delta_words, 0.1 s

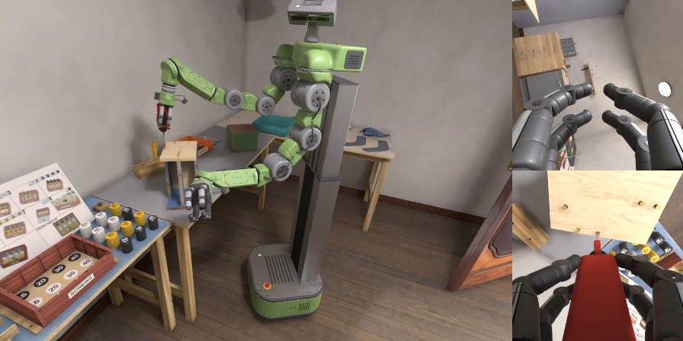R -417 399 1190, -24 97 -9, 37 1 -93, 34, tips 18 -25 145, 18 26 145, -18 26 146, -18 -24 145. L -142 447 593, 8 -21 -97, -20 -96 19, 11, tips 18 14 147, 18 -14 146, -18 -14 147, -18 14 146. Base. Camera 1620, 2 47 88, 100 -5 0

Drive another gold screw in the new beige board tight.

R down 23 tipright 2 close 15t500539479i500447466m500446465r500551466 L left 3 down 1 tipaway 0 open 1t500500500i500500500m500500500r500500500 B500500500
